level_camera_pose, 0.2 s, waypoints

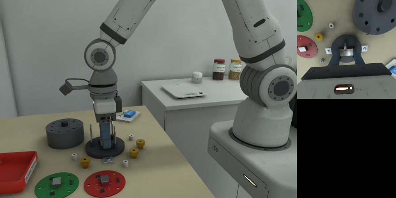R -112 314 590, 0 100 0, -28 0 96, 43. Base. Camera 343, 0 32 95, 100 -1 0
R472578397500600500472500596043 B500500500

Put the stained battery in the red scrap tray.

R472577397500600500472500596035
